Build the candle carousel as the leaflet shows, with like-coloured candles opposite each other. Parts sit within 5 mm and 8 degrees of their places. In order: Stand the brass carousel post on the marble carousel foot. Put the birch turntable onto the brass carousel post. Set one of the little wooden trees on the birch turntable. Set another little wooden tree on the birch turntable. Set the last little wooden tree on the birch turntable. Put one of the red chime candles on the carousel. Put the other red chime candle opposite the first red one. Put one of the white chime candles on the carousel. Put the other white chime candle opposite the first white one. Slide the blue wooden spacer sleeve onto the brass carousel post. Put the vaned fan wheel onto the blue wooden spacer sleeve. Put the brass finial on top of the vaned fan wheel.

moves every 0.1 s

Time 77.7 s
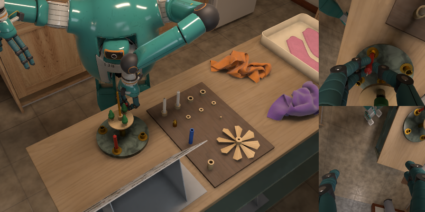C548 R372685473500600500584500445126t500425646i512574647m488574647e325663520 L464753476489599504581512442001t500508645i512490646m488490646e534664498

Lt500493497
Lt500498498i500501499m500502498
Lt500507500i500494500m500494500
Lt500513501i500489501m500489501
Lt500513501i500489501m500489501
Li500490501m500491501
Lt500503500i500495500
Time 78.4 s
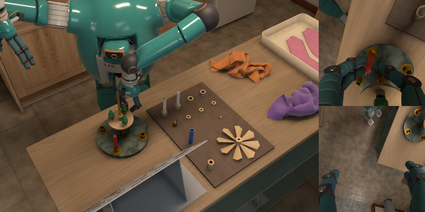C548 R372686473500600500584500445126t500425646i512574647m488574647e325663519 L464753476489599504581512442025t500521646i512479647m488479647e534664498

Li500499500m500499500
L500499500i500501500
L500493500
L500485501i500501500
L502478501500501500500
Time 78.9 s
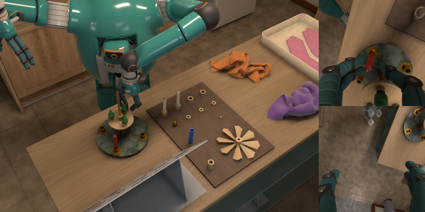C548 R372686473500600500584500445126t500425646i512574647m488574647e325663519 L464750476489599504581512442027t500522646i512478647m488478647e535663499

L505475502500503500500e506487510
L514478503500508500500
L525482506500513499500m500501500
L537490508501520499500
L546496509501527499500
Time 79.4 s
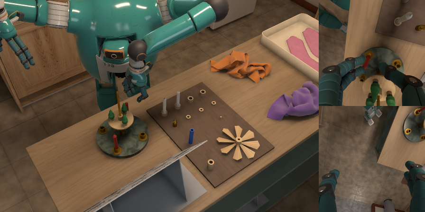C548 R372686473501600500584500445126t500425646i512574647m488574647e325662520 L475740479490599506568511427026t500522646i512479647m488479647e544659506

L550502510501530498500
L548505510500529498500
L542507509500523499500
L534508507500517499500e520506517
L522508504500510499500
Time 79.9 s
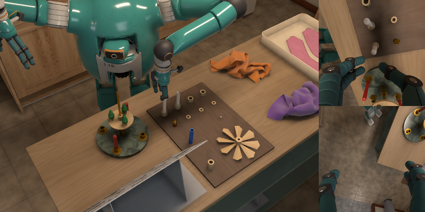C548 R372685473500600500584500445126t500425646i512574647m488574647e325663520 L498742484496599510529510405026t500522646i512479647m488479647e561665517

L510507502
L503505501500501499500
hold
L500500500
hold
L500501499t500496500i500504500m500505500
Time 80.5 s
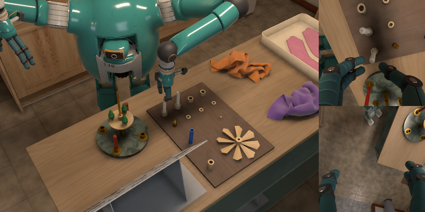C548 R372685473500600500584500445126t500425646i512574647m488574647e325663520 L501744485497599510525510404026t500522646i512479647m488479647e563666518

L500508498501500500500t500495500i500505500
L501515498t500499500i500501500m500501500
L501519498t500496499i500503499m500504499
L500518499t500499500i500501500m500501500
L500515500t500496499i500503499m500504499
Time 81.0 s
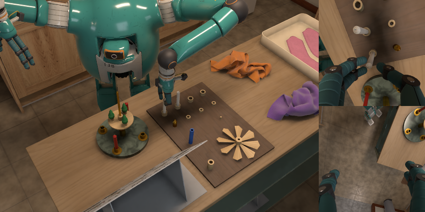C548 R372686473500600500584500445126t500425646i512574647m488574647e325663519 L501752484497599511525511404017t500517645i512483646m488484647e562669515

L500511500t500494498i500505499m500505498
Lt500500501i500501500m500499500
L500502500t500502501m500498501
L500500500
hold
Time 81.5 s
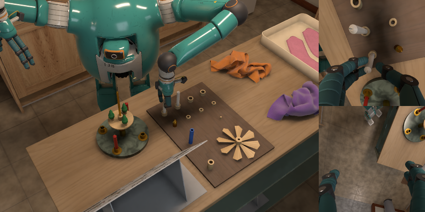C548 R372685473500600500584500445126t500425646i512574647m488574647e325663519 L501755484497599511525511404015t500516645i512485646m488484647e562670514

Lt500496500i500503501m500504500
Lt500495500i500504501m500506500
Lt500495500i500505500
Lt500495500i500506500m500506500
Lt500495500i500506500m500506500
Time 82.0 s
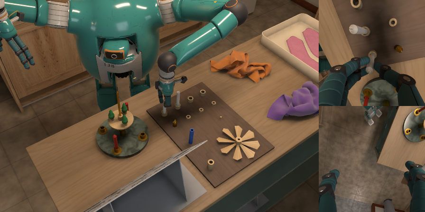C548 R372685473500600500584500445126t500425646i512574647m488574647e325663519 L501755484497599511525511404005t500512646i512489647m488490647e562670514

Lt500500499i500503500m500501500
Lt500497498i500502498m500503498
Lt500493496i500504497m500505497
L500499500t500490496i500506497m500506497
L500492500
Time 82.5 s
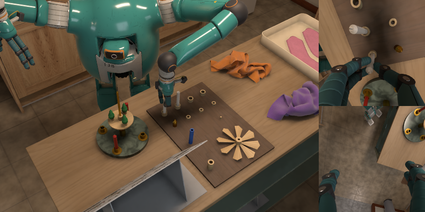C548 R372686473500600500584500445126t500425646i512574647m488574647e325663519 L501754484497599511525511404002t500510645i512491646m488492646e562670514

L499484499
L497481495500501500500m500506498
L494482489500504500500
L486485475500511500500e481494484
L478489462501517500500e470498473
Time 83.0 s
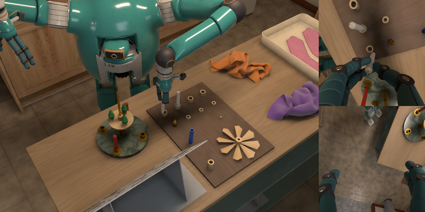C548 R372685473500600500584500445126t500425646i512574647m488574647e325663519 L498746478498599510517511402001t500509645i512490646m488492646e558667512

L473493455501522500500e461504466
L470496453500525500500
L470500456500523500500
L472500463500518500500
L477502475500512500500
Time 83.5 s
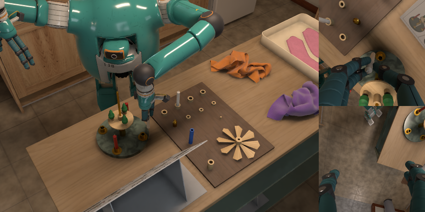C548 R372686473500600500584500445126t500425646i512574647m488574647e325663519 L484744455502599513478513403001t500509645i512490646m488492646e537672496

L483503487499506500500
L491503495499502500500
hold
hold
hold
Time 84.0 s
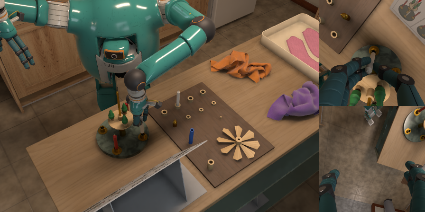C548 R372685473500600500584500445126t500425646i512574647m488574647e325663519 L479745451503599512473513405001t500509645i512490646m488492646e531673493

hold
L500502501499500499500
L501505502
L501506501
L500506500
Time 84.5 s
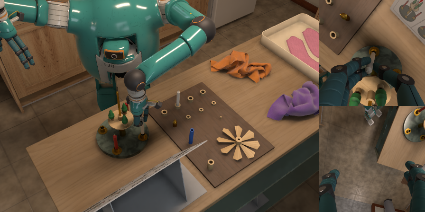C548 R372686473500600500584500445126t500425646i512574647m488574647e325663519 L479746452504599511473512404001t500509645i512490646m488492646e532674493

L500506500
L500506500
L500509500
L500512500
L500512500
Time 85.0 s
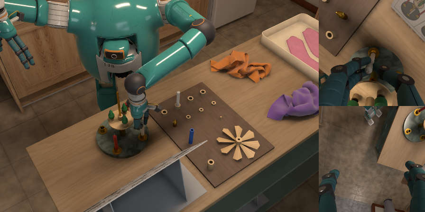C548 R372685473500600500584500445126t500425646i512574647m488574647e325663519 L479751452504599511473512404001t500509645i512490646m488492646e532676492

L500508500
L500504500
L500502500499500500500
hold
hold
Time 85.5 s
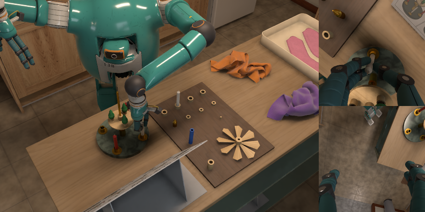C548 R372685473500600500584500445126t500425646i512574647m488574647e325663520 L479753452504599510473511404001t500509645i512490646m488492646e532677492

hold
Lt500495498i500505498m500504498
Lt500502499i500498499m500497499
Lt500510500i500491500m500489500
Lt500512501i500489501m500487501
L500500500t500511501i500489501m500487501
hold
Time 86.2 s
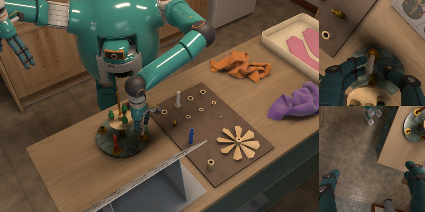C548 R372686473500600500584500445126t500425646i512574647m488574647e325663519 L479753452504599510473511404022t500520645i512481647m488481647e532677492

Lt500502500i500498500m500497500
Lm500501500
L500495500
L500488500m500501500
L501482501
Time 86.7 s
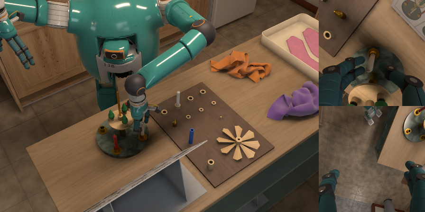C548 R372685473500600500584500445126t500425646i512574647m488574647e325663519 L479751452504599510473511404026t500522645i512478647m488479647e532676492

L504481502
L512482508501501500500
L524484516501502500500
L534488524500503500500e535487522
L539492530500504501500e541488528
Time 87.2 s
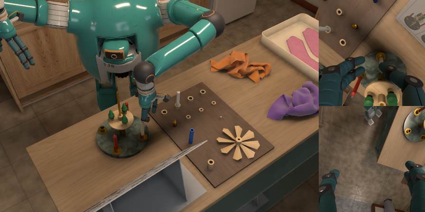C548 R372686473501600500584500445126t500425646i512574647m488574647e325663519 L489742458504599510470511405026t500522645i512479647m488479647e542670499

L538494535500505501500
L537496538500506500500
L534498540501506500500
L531501542501506500500
L527503542501505500500
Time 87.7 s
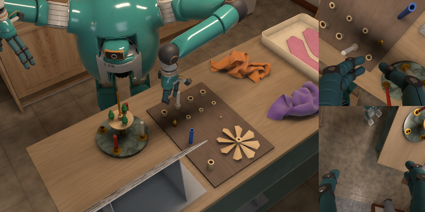C548 R372685473501600500584499445126t500425646i512574647m488574647e325663519 L507740479504599509461510409026t500522645i512479647m488479647e563668517

L523506540501504500500
L516508532
L509510520e510500515
L504508509
L501504503500500500500
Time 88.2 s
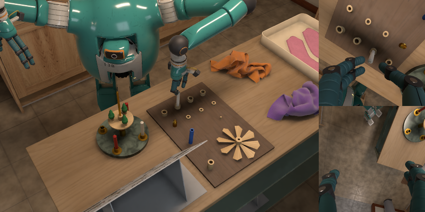C548 R372685473501600500584499445126t500425646i512574647m488574647e325663520 L515744493504599510457511410026t500522645i512479647m488479647e572668529

hold
hold
hold
L499507500t500496500i500505500m500505500
L498514501501501500500
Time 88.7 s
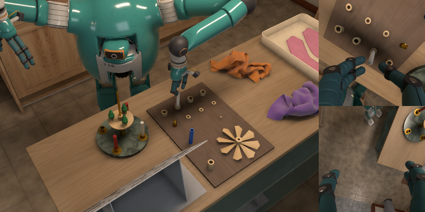C548 R372685473500600500584500445126t500425646i512574647m488574647e325663520 L515747494504599510457510410023t500520645i512481647m488481647e572669529

L499518501t500496500
L499518500500500500500t500497499i500503499m500502499
L500516500t500499500i500501500m500501500
L500511501t500498499i500503499m500502499
L500505500t500495499i500505499m500504499
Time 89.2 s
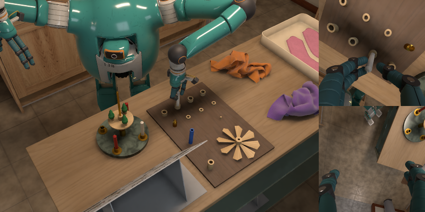C548 R372685473500600500584500445126t500425646i512574647m488574647e325663520 L514754494504599510457511411015t500517645i512485646m488485646e572672526

Lt500501500i500499500m500499500
Lt500499500i500501500m500501500
L500500500t500502501i500498501m500498501
Lt500501501
Lt500498501i500503501m500503501
Lt500496500i500505500m500504500
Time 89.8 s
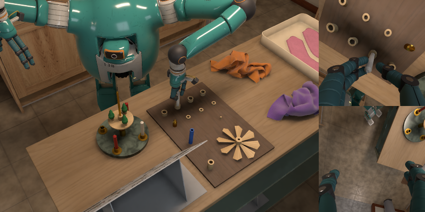C548 R372685473500600500584500445126t500425646i512574647m488574647e325663520 L514754494504599510457511410013t500516645i512486647m488486647e572673526

Lt500495500i500506500m500505500
Lt500495500i500506499m500505500
Lt500496500i500506500m500505500
Lt500501500i500506500m500502500
Lt500497499i500502499m500502499
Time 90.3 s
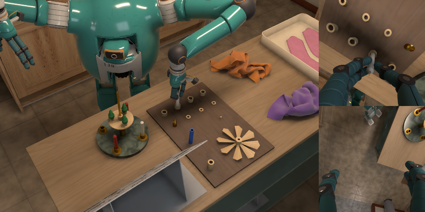C548 R372685473500600500584500445126t500425646i512574647m488574647e325663520 L514754494504599510457511410004t500513646i512493648m488490647e572673526

Lt500493497i500503498m500504498
L500499500t500491496m500505497
L500493500t500494497m500504498
L499485500t500494498i500504498m500505498
L495480500i500505498m500506498
